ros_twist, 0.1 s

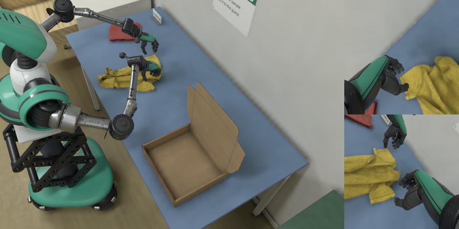R 583 -55 104, 0 0 -100, 90 44 0, 40, tips 15 20 124, 21 74 125, 4 74 125, -12 75 122, -28 77 109. L 689 136 93, 2 -1 -100, -99 16 -2, 40, tips 15 -20 124, 21 -74 125, 4 -74 125, -13 -75 122, -27 -77 109. Base. Camera 133 -1047 1194, 31 52 -80, 86 -50 1

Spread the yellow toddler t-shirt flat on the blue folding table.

right_twist: {linear: {x: 0.013, y: 0.033, z: -0.007}, angular: {x: 0.00, y: 0.00, z: 0.00}}
right_gripper: {position: 0.040}
right_thumb: {thumb_x: 0.000, thumb_y: 0.000, thumb_z: 0.000}
right_index: {index_x: 0.000, index_y: 0.000, index_z: 0.000}
right_middle: {middle_x: 0.000, middle_y: 0.000, middle_z: 0.000}
right_ring: {ring_x: 0.000, ring_y: 0.000, ring_z: 0.000}
right_little: {little_x: 0.000, little_y: 0.000, little_z: 0.000}
left_twist: {linear: {x: 0.060, y: -0.005, z: -0.019}, angular: {x: -0.01, y: 0.09, z: -0.06}}
left_gripper: {position: 0.040}
left_thumb: {thumb_x: 0.000, thumb_y: 0.000, thumb_z: 0.000}
left_index: {index_x: 0.000, index_y: 0.000, index_z: 0.000}
left_middle: {middle_x: 0.000, middle_y: 0.000, middle_z: 0.000}
left_ring: {ring_x: 0.000, ring_y: 0.000, ring_z: 0.000}
left_little: {little_x: 0.000, little_y: 0.000, little_z: 0.000}
cmd_vel: {linear: {x: 0.000, y: 0.000}, angular: {z: 0.00}}
